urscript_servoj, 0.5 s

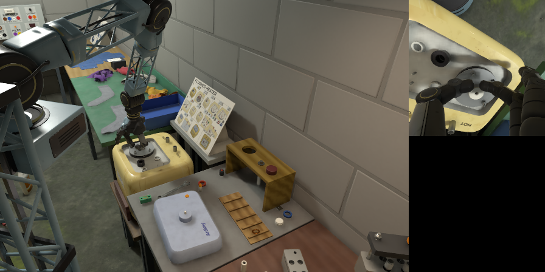R joints 22 75 27 99 -76 22 -8, 688 -25 52, 5 10 -99, 39 92 11, 10, tips 0 -18 159, 30 98 175, 0 15 161, -30 97 176. Torso joints 819. Camera -456 -644 878, 83 19 -52, 23 -97 0
servoj([0.3925, 1.3136, 0.4681, 1.7237, -1.3259, 0.3910, -0.1444])
rq_move(239)
set_thumb([0.000, -0.018, 0.159])
set_index([0.030, 0.098, 0.175])
set_middle([0.000, 0.015, 0.161])
set_ring([-0.030, 0.097, 0.176])
set_torso([0.819])

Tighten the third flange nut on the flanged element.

servoj([0.5269, 1.4621, 0.7308, 1.4980, -1.2331, 0.6826, -0.8995])
rq_move(232)
set_thumb([0.000, -0.020, 0.158])
set_index([0.030, 0.124, 0.158])
set_middle([0.000, 0.017, 0.161])
set_ring([-0.030, 0.124, 0.158])
